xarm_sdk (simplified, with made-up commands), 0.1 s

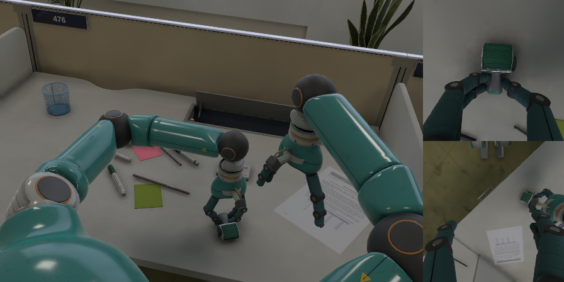R 507 -1 1000, 0 0 -100, 0 100 0, 126, tips 0 -75 146, 12 74 147, -12 74 147. L 524 194 770, 1 0 -100, -93 37 0, 18, tips 0 21 145, 12 -12 146, -12 -18 146. Camera -46 -375 1576, 54 61 -57, 78 -63 6
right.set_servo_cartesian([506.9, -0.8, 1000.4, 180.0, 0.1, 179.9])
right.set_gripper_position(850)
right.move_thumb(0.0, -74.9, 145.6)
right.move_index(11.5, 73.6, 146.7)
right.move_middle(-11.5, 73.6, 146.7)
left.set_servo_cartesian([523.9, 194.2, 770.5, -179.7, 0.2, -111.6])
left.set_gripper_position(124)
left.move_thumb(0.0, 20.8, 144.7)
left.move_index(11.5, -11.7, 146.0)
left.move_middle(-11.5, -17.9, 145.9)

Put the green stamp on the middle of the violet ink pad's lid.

right.set_servo_cartesian([506.9, -0.7, 1000.4, 180.0, 0.1, 180.0])
left.set_servo_cartesian([523.9, 194.1, 770.6, -179.7, 0.2, -111.6])
left.set_gripper_position(25)
left.move_thumb(0.0, 12.8, 142.7)
left.move_index(11.5, -4.7, 144.0)
left.move_middle(-11.5, -11.9, 144.9)
